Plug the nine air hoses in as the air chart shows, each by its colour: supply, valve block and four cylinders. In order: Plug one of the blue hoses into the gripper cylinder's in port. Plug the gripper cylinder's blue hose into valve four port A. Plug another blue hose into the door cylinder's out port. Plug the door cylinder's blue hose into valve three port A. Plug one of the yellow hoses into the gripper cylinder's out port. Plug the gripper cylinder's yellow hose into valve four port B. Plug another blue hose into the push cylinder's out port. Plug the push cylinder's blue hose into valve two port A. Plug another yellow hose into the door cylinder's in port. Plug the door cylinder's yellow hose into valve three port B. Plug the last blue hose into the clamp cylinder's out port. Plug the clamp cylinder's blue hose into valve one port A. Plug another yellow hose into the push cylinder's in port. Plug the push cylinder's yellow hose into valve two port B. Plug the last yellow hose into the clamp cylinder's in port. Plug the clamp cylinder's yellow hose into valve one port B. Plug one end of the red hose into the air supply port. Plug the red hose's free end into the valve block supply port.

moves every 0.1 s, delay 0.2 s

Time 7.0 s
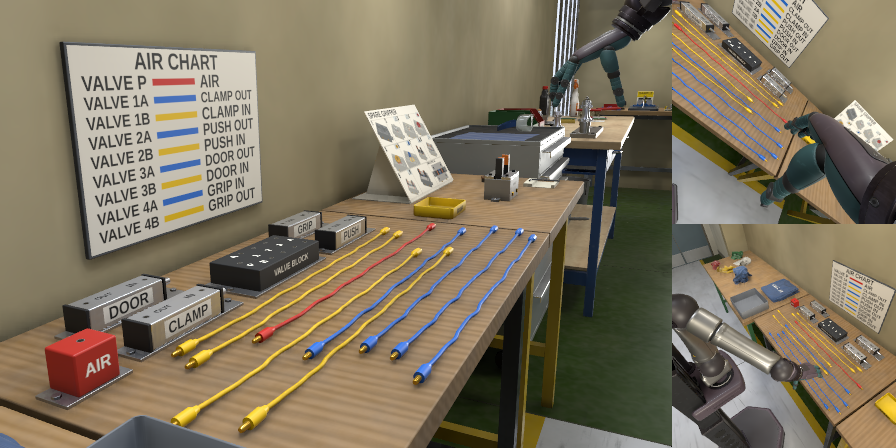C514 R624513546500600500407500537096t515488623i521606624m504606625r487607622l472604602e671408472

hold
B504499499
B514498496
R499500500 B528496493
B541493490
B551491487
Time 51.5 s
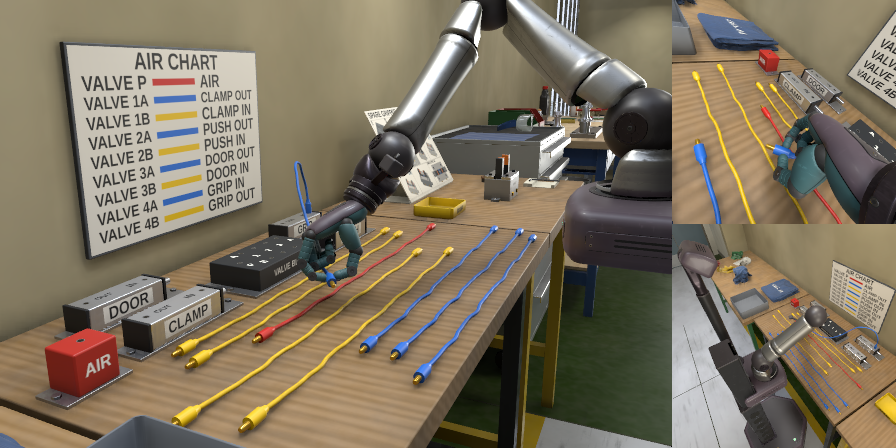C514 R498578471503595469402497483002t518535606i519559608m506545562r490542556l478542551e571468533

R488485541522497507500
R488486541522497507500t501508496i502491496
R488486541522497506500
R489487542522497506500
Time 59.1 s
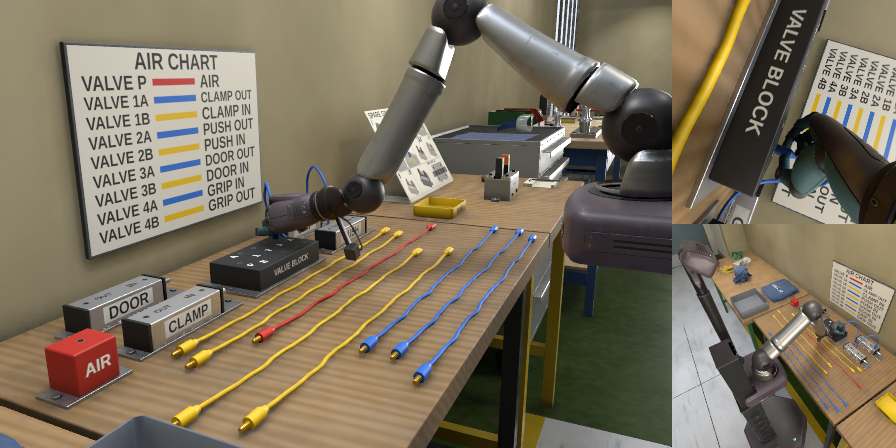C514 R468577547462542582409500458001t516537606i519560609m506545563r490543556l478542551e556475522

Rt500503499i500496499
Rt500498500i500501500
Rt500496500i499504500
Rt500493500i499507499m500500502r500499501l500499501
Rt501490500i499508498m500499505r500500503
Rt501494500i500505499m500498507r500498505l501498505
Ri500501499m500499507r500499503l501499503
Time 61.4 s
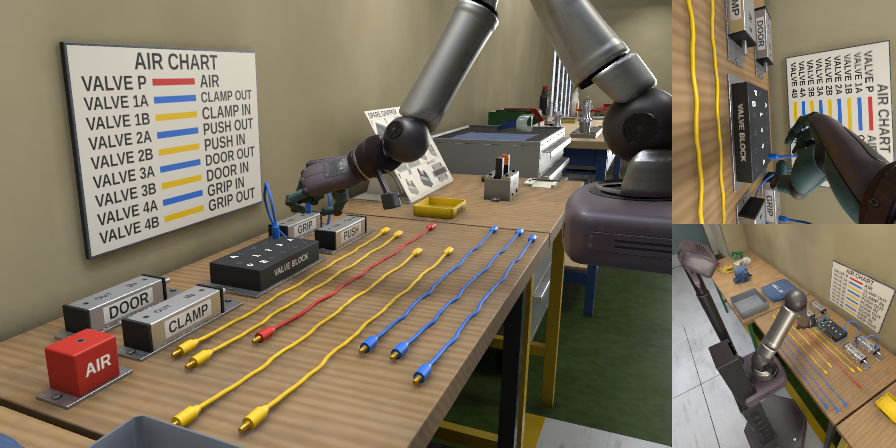C514 R491561517475575561403484479014t517526606i517568608m506543574r490540566l478539559e576450510

R526489459479509500500e525485488
R521492457479509500500
R515494454479509500500
R510496452478508500500
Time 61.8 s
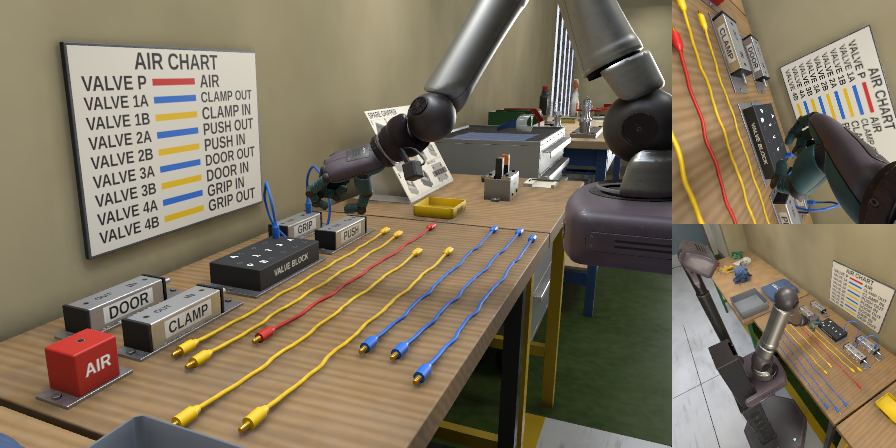C514 R501557503479589541402480494014t517526606i517568608m506543574r490540566l478539559e586443506

R507498451478508500500
R506500451479508500500
R506503452479508500500
R508509454479508500500
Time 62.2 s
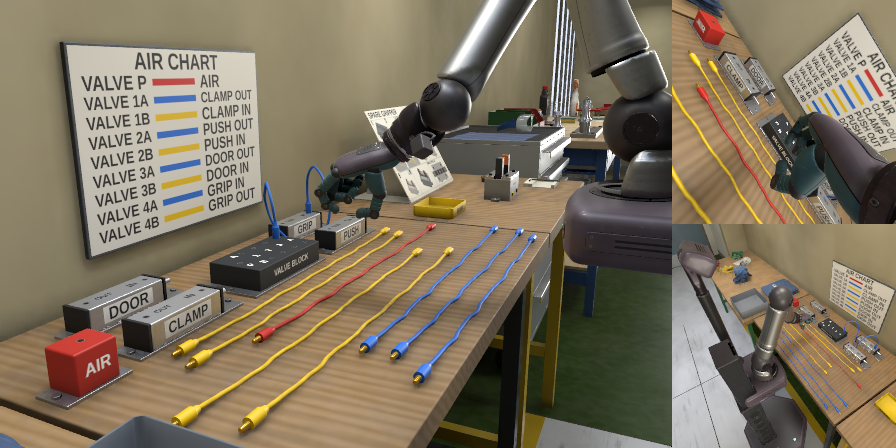C514 R505556485482597519402480509014t517526606i517568608m506543574r490540566l478539559e589441502

R510516457478508500500
R512525461478508500500e466522518
R513532465479508500500e458530523
R514536468479508500500e453539526
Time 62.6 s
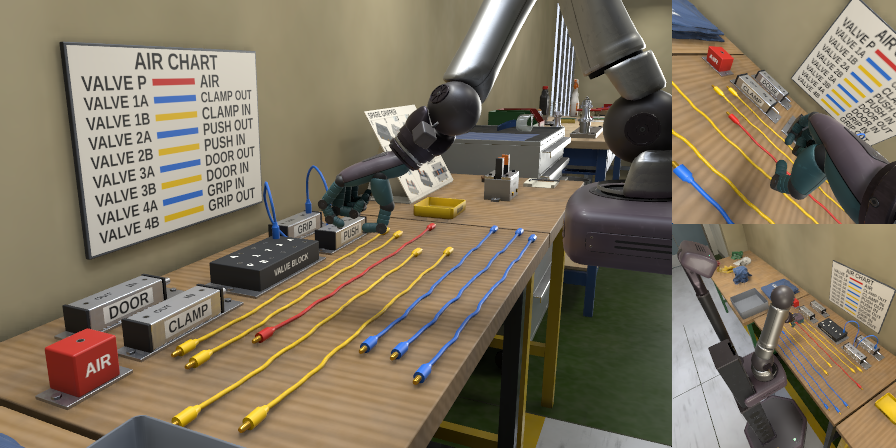C514 R508559467483598495404484524014t517526606i517568608m506543574r490540566l478539559e585443503

R515536470479508500500
R514533473480508501500
R512528477483507501500
R510521483487505500500
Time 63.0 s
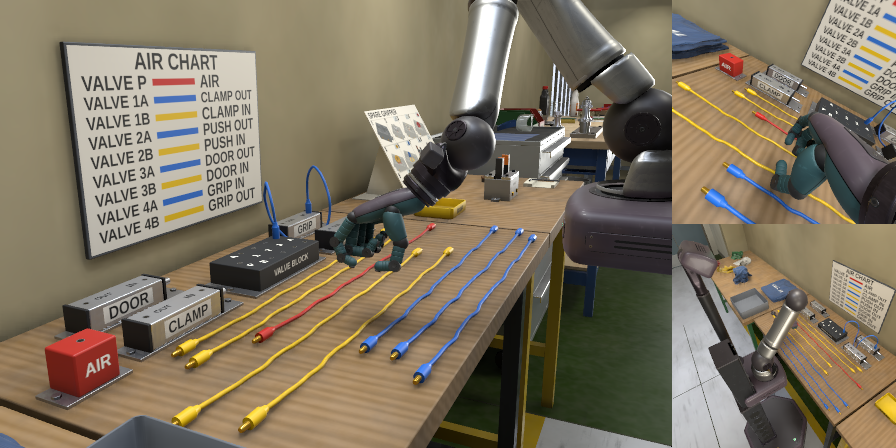C514 R512571454482594472407493536014t517526606i517568608m506543574r490540566l479539559e569455511

R507514488491503500500
hold
R503503498
hold
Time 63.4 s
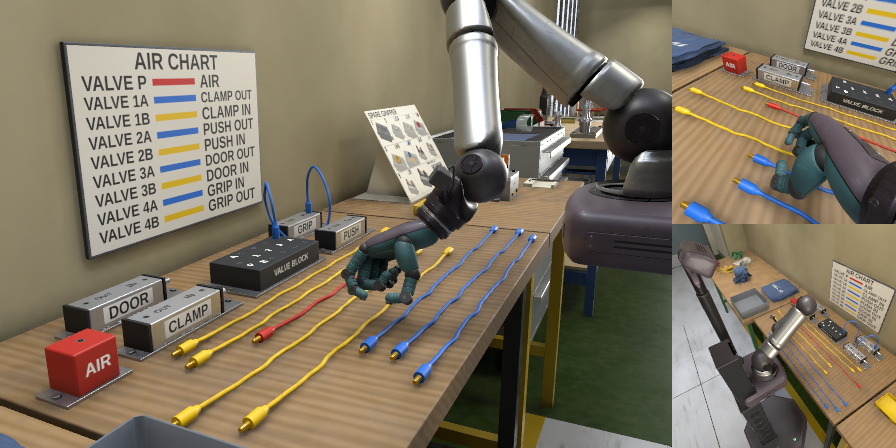C514 R515579447479588458410499544014t517526606i517568608m506543574r490540566l478539559e558468516

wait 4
R501499501
R501500502
hold
R501500501
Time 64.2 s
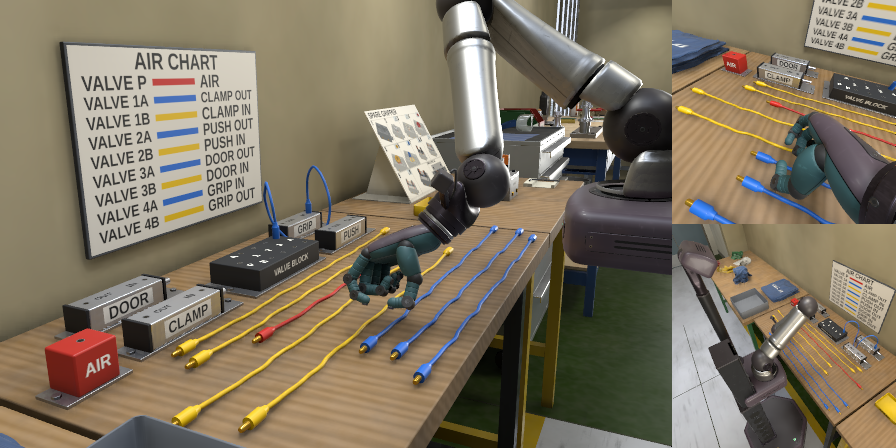C514 R515580446478587456410500544014t517526606i517568608m506543574r490540566l478539559e557470516

hold
hold
R499503495
R497509490500501500500
R494515484500502500500
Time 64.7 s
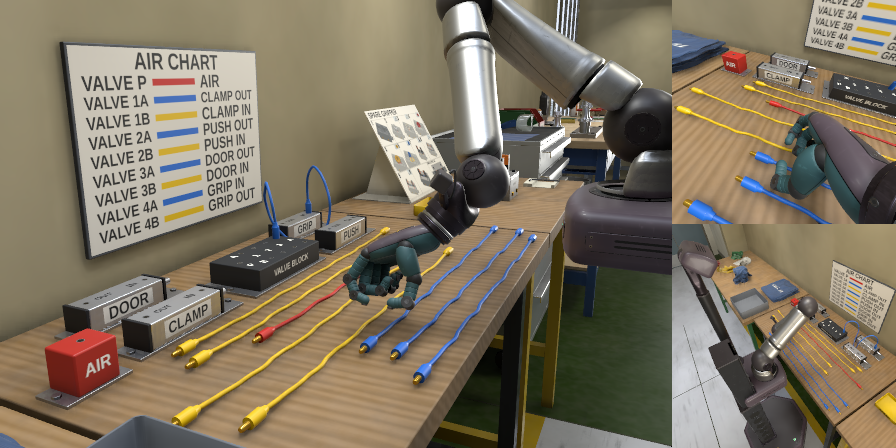C514 R515580446478587456410500544014t517526606i517568608m506543574r490540566l479539559e557470516

R493519482500503500500
R494520485
R497520490
R500516495
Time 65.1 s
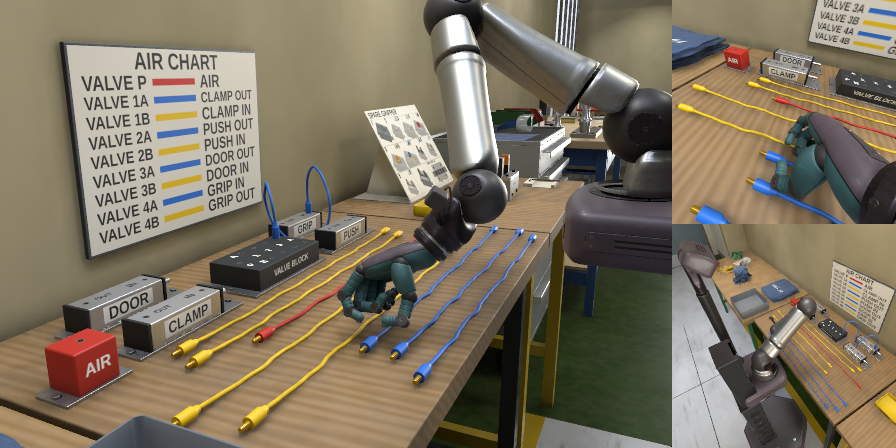C514 R512587440478587457411500546014t517526606i517568608m506543574r490540566l479539559e549478511

R501512498
R502508500t499500501e495511500
Re495510500
R502507499501501501500t497499501
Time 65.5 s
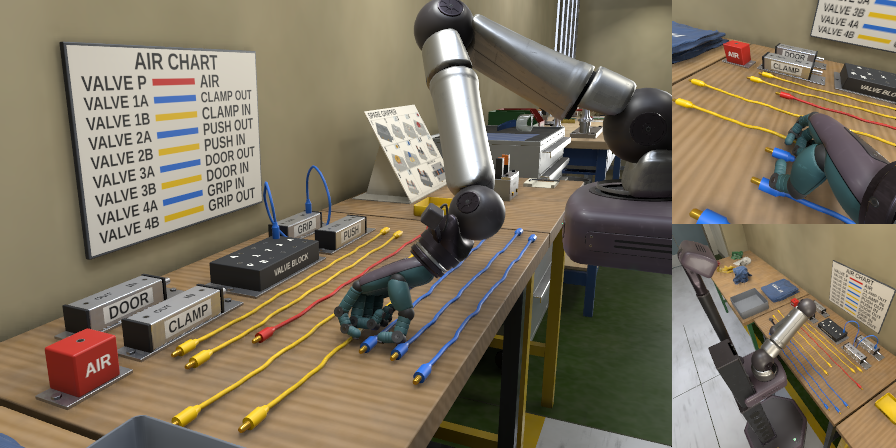C514 R512590439478587456411501546014t520527606i517568608m506543574r490540566l478539559e547481510

Rt496499501
R502506498t495500501
hold
Rt494500500
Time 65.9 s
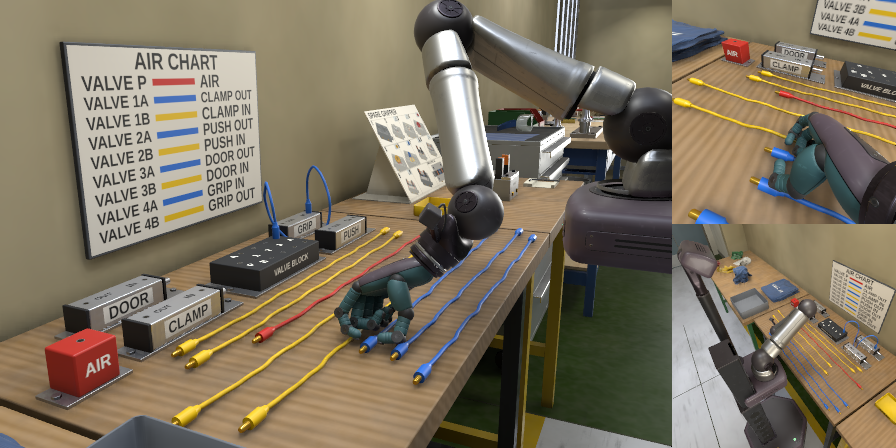C514 R512590440479587456412502547014t520526606i517568608m506543574r490540566l479539559e547482511

R505505497
R508504496t494499500
R512504494
R514505493t494498501
R514505493t494498501
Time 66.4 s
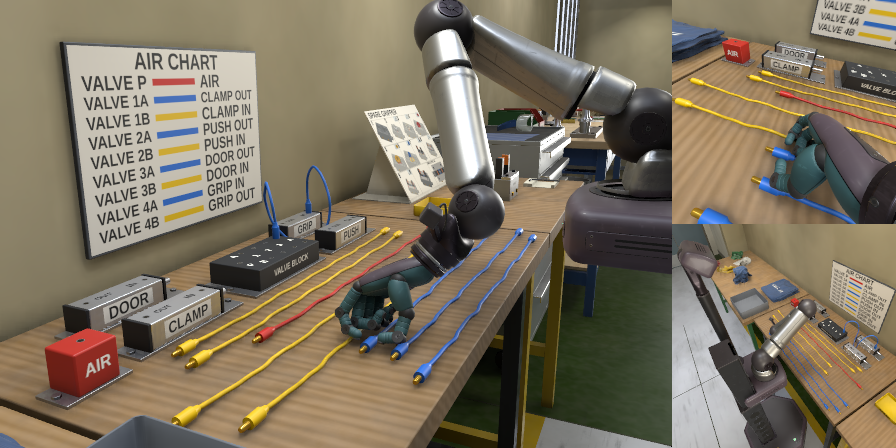C514 R512590439478587456412502547013t519528606i517568608m506543574r490540566l479539559e547482510

R511506495
Rt493498501
hold
Rt493497502
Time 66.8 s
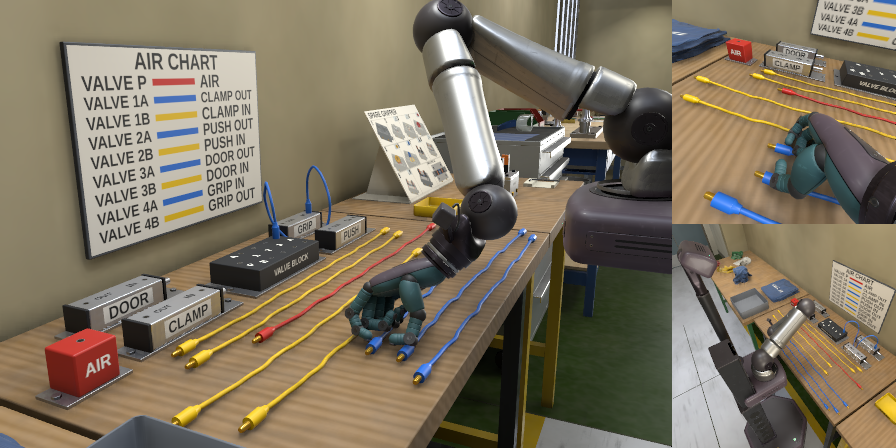C514 R516590437478587456412501547014t518527606i517568608m506543574r490540566l478539559e546482508

hold
Rt493497502
hold
R503505500t492497502
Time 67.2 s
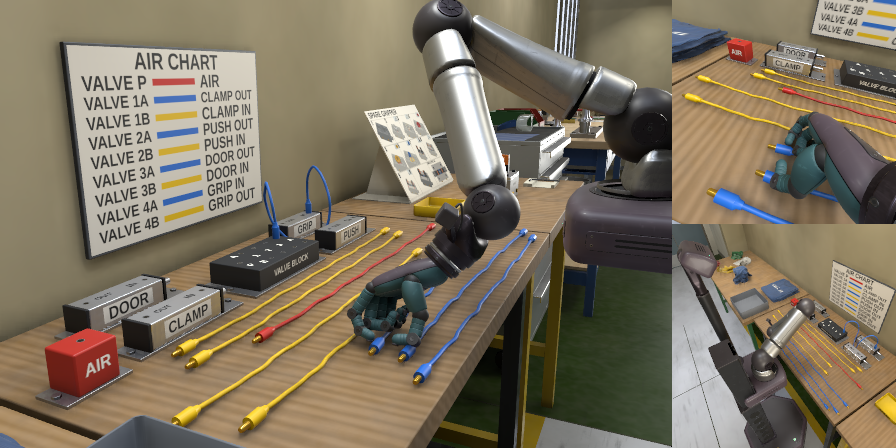C514 R516590437478587456412501547014t518527606i517568608m506543574r490540566l479539559e546482508

R503499501
R505491502
R508483508
R511478513501500503500t497500500
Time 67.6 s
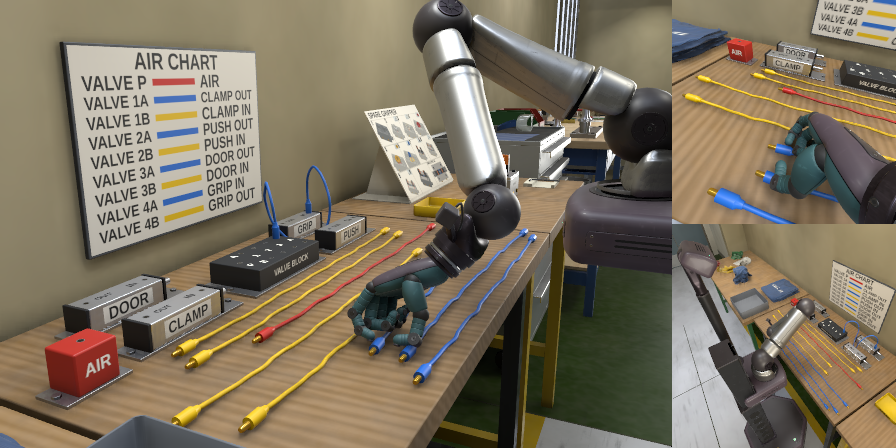C514 R517589436478587457412501547016t516525607i517568608m506543574r490540566l479539559e547481508

R512480515501500502500t505502499
R510486513t506502499e512487510
R506492508e507494507
Rt503501499e503499504
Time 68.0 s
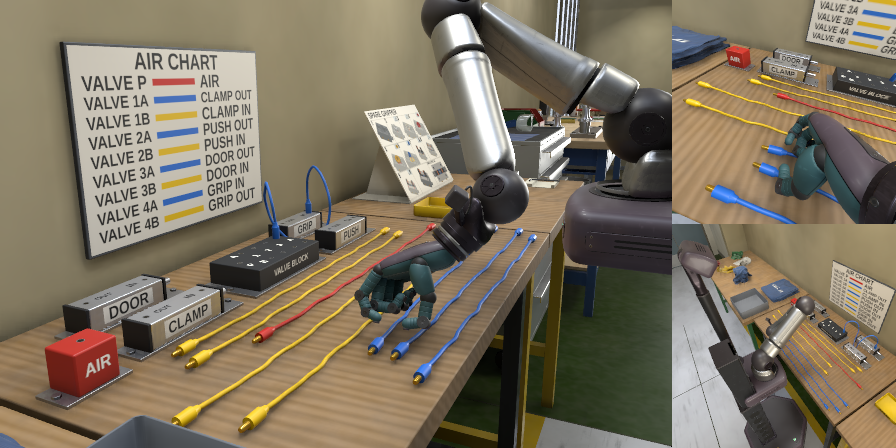C514 R519583440476588458412499547016t512525607i517568608m506543574r490540566l479539559e551475510

hold
hold
hold
hold
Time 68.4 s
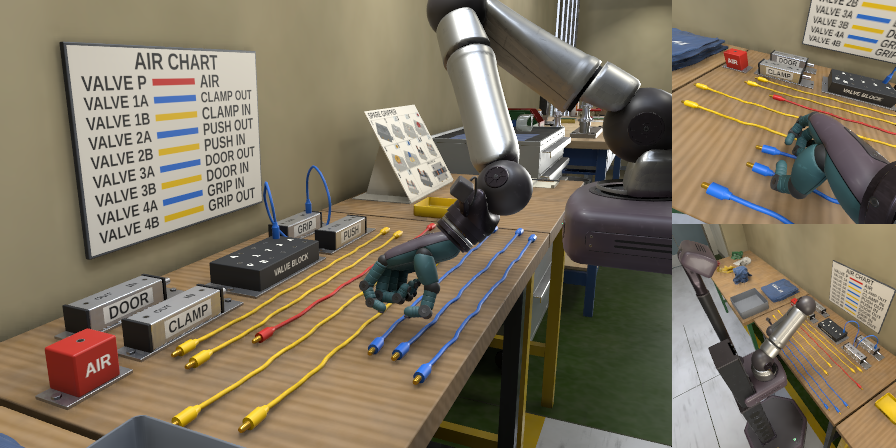C514 R521581442476588458412499547014t517526606i517568608m506543574r490540566l478539559e553473512

R496503498500498500500t500501500i500498500
R491507495500496500500t500507498i501493497m500500498r500500498l500501498
R487511492500494500500t500503499i500497499m500501500r499500500l501500500
R486514491500493500500t500509497i501492497m500500498r500500498l501500498
R488514493499494500500t500499501i500499501m500500501r500500501l500500501
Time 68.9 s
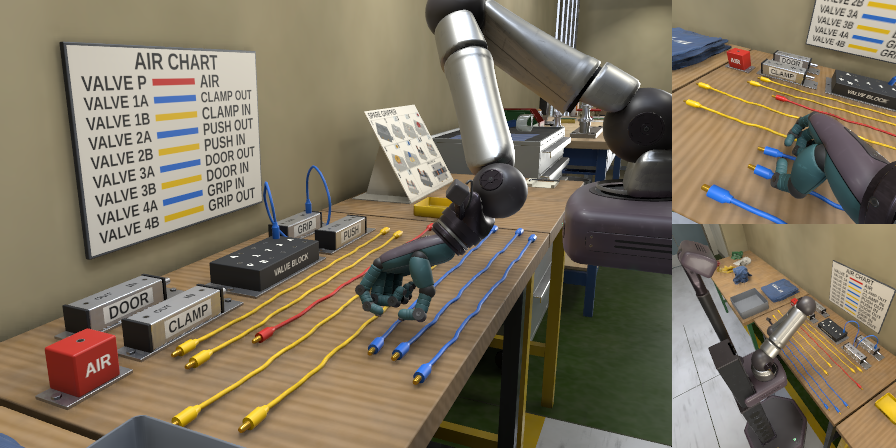C514 R518583441478588457411499545009t517530605i518564606m506543573r490540565l478539558e552474512

R490514495t501504499i501495499m500500498r500500499l500500499
R494514498t500495502i499505502m500500502r500500502l500500501
R496512500l500500501
R498510501
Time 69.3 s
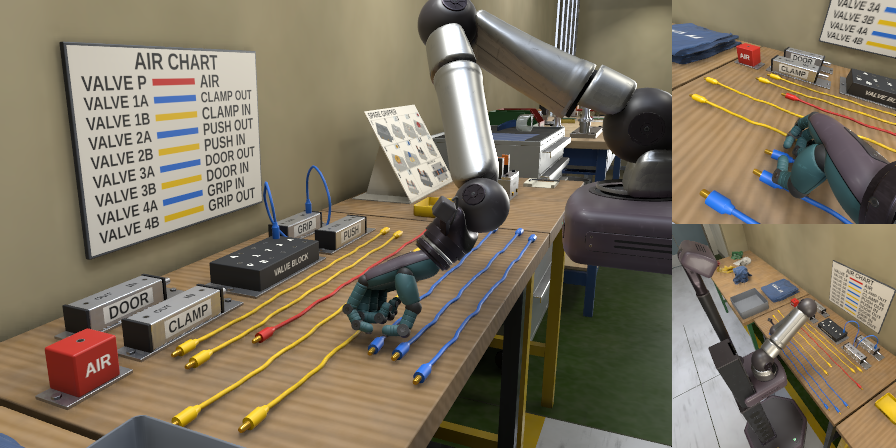C514 R514588438481587456408499539003t518534604i519560606m506544572r490540564l479539558e549479512

R500509501
R501508500501500500500t498497502
hold
R502507498501500501500t496498502
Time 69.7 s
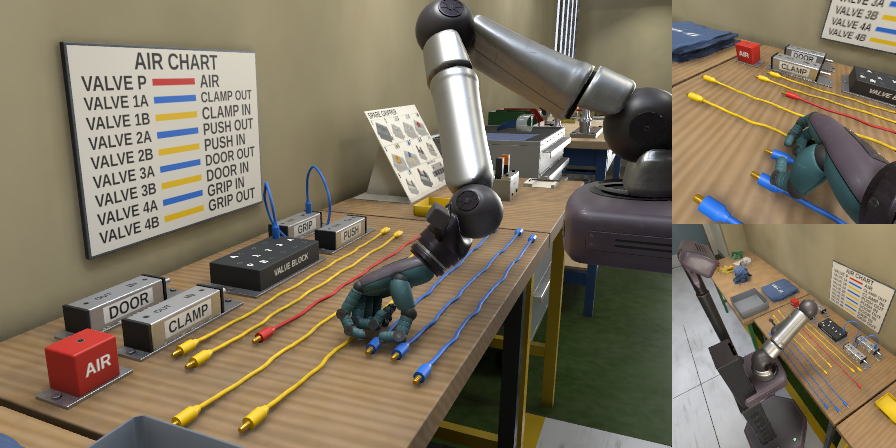C514 R513590439481587455408500539009t520530605i518565607m506543574r490540566l478539560e548481512

R502507498
Rt495498501
hold
R501507498t494499501
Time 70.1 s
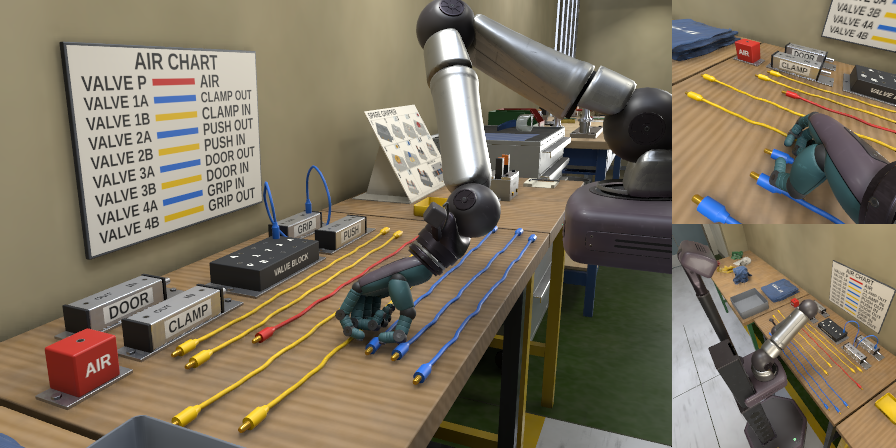C514 R513590439483587455408501538010t520529606i518565607m506543574r490540566l478539560e548481512

R500507499502501503500t494499501
R499507500t494499501
R499507500t494499501
hold
Rt494499500
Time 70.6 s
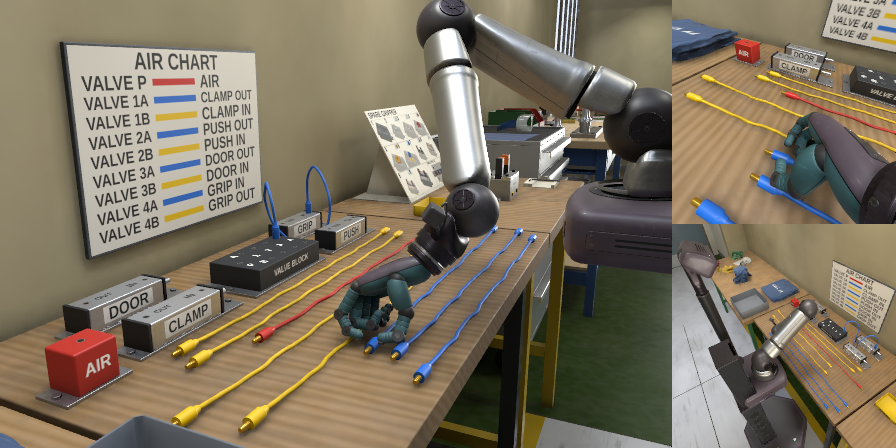C514 R512590439482587455408501539011t519528607i518565607m506543574r490540566l478539560e548481512

hold
Rt501500500
Rt502500500
Rt503500501
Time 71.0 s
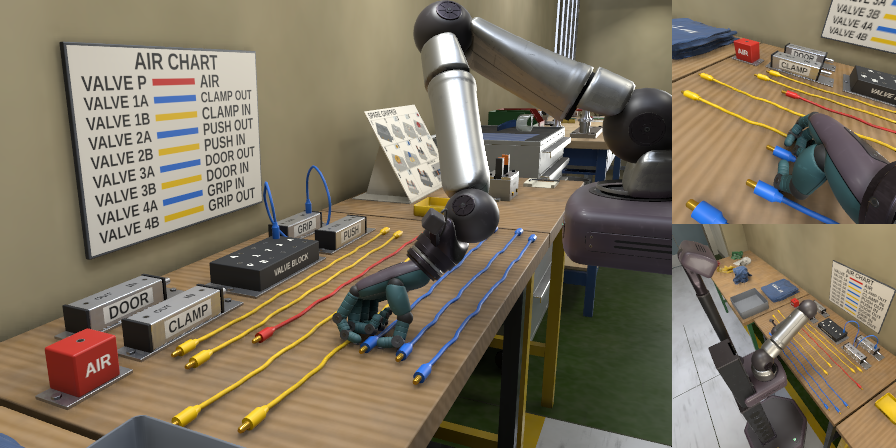C514 R511592439481588456408499539011t514529606i517565607m506543574r490540566l478539560e547482511

Ri500499501
Rt502500500
Rt502500500
Rt501505500i501494500
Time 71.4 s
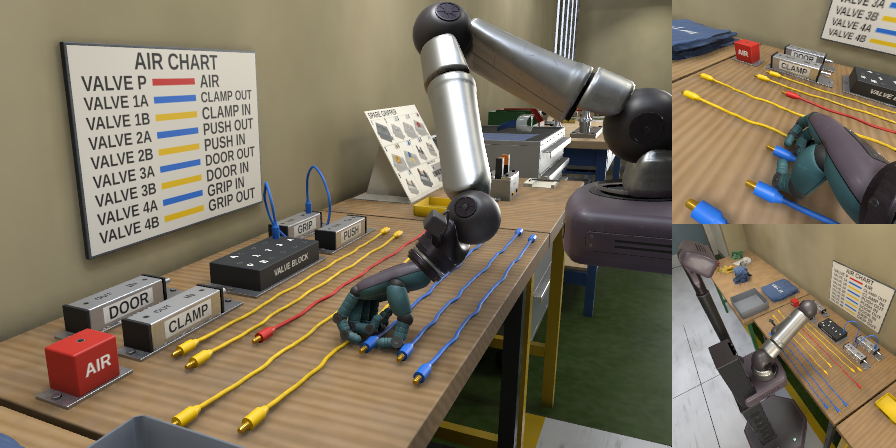C514 R511592439480588456408498539011t516529607i517565608m506543574r490540566l478539560e547483511

Rt500505500
hold
Ri501494499
Rt500498499i501494499
